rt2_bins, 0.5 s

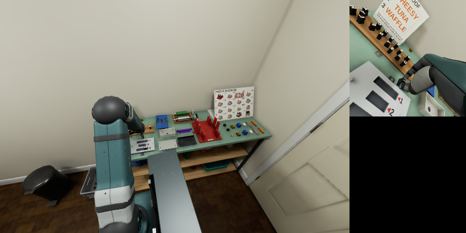R 7 -556 75, -6 -1 -100, -4 -100 1, 5, tips 15 33 125, 16 60 126, 7 44 70. Base. Head -105 41. Camera -82 92 797, -20 -73 -66, -97 26 0

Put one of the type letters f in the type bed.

0 137 166 122 128 128 130 255 128 128 128 128 128 128 128 128 128 128 128 128 128 128
